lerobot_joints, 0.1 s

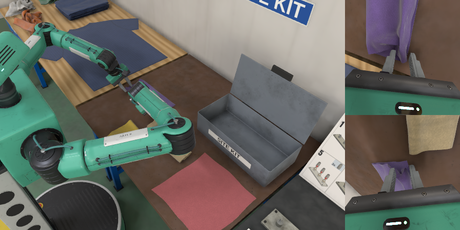R joints 98 31 -107 114 -116 67 3, 588 -66 29, 44 11 -89, -90 8 -43, 31. L joints 90 48 -96 117 69 -72 -16, 577 172 32, 35 -11 -93, -94 -2 -35, 31. Torso joints 509. Base. Camera 48 -903 1012, 42 56 -71, 78 -62 -2
{"right_j1.pos": 97.7, "right_j2.pos": 31.2, "right_j3.pos": -107.1, "right_j4.pos": 113.6, "right_j5.pos": -116.2, "right_j6.pos": 66.6, "right_j7.pos": 3.3, "right_grip.pos": 28, "left_j1.pos": 89.7, "left_j2.pos": 47.7, "left_j3.pos": -96.1, "left_j4.pos": 117.2, "left_j5.pos": 69.1, "left_j6.pos": -72.0, "left_j7.pos": -16.4, "left_grip.pos": 28, "t1.pos": 509.0, "forward.pos": 0.0, "left.pos": 0.0, "turn_left.pos": 0.0}

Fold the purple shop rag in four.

{"right_j1.pos": 98.2, "right_j2.pos": 31.5, "right_j3.pos": -106.7, "right_j4.pos": 115.3, "right_j5.pos": -115.9, "right_j6.pos": 67.6, "right_j7.pos": 4.3, "right_grip.pos": 32, "left_j1.pos": 90.1, "left_j2.pos": 48.6, "left_j3.pos": -95.6, "left_j4.pos": 119.1, "left_j5.pos": 69.3, "left_j6.pos": -72.5, "left_j7.pos": -15.5, "left_grip.pos": 32, "t1.pos": 509.0, "forward.pos": 0.0, "left.pos": -0.2, "turn_left.pos": 0.0}
